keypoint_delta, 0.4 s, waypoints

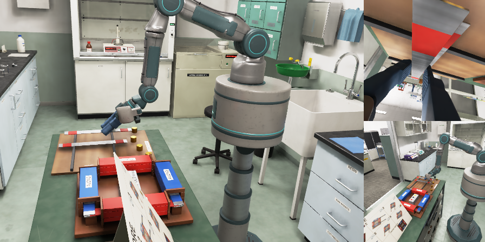R -296 541 1278, -71 67 -22, 30 0 -95, 29. Base. Camera 1492, 2 35 94, 100 -6 0

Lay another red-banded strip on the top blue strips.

R648484428508501475490501530 B500500500
